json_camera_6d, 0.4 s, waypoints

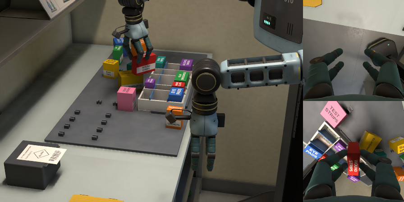R -44 -159 1765, 11 84 53, -62 -36 70, 26, tips 19 -21 131, 19 21 131, -19 21 131, -19 -22 131. L 124 141 1232, 0 90 44, 6 -44 89, 49, tips 19 32 131, 19 -32 131, -19 -32 131, -19 32 131. Base. Camera 810, 0 -89 -45
{"right": {"position": [-0.044, -0.159, 1.765], "rotation": [-0.776, 0.405, -0.484, -0.622, -0.358, 0.697], "gripper": 0.026, "thumb": [0.019, -0.021, 0.131], "index": [0.019, 0.021, 0.131], "middle": [-0.019, 0.021, 0.131], "ring": [-0.019, -0.022, 0.131]}, "left": {"position": [0.124, 0.141, 1.232], "rotation": [-0.998, -0.024, 0.050, 0.055, -0.444, 0.894], "gripper": 0.049, "thumb": [0.019, 0.032, 0.131], "index": [0.019, -0.032, 0.131], "middle": [-0.019, -0.032, 0.131], "ring": [-0.019, 0.032, 0.131]}, "base": [0.000, 0.000, 0.000]}

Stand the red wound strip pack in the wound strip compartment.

{"right": {"position": [0.003, -0.161, 1.775], "rotation": [-0.215, 0.574, -0.790, -0.976, -0.100, 0.194], "gripper": 0.011, "thumb": [0.019, -0.015, 0.130], "index": [0.019, 0.013, 0.129], "middle": [-0.019, 0.014, 0.129], "ring": [-0.019, -0.015, 0.130]}, "left": {"position": [0.124, 0.141, 1.232], "rotation": [-0.998, -0.025, 0.050, 0.055, -0.443, 0.895], "gripper": 0.049, "thumb": [0.019, 0.032, 0.131], "index": [0.019, -0.033, 0.131], "middle": [-0.019, -0.032, 0.131], "ring": [-0.019, 0.032, 0.131]}, "base": [0.000, 0.000, 0.000]}
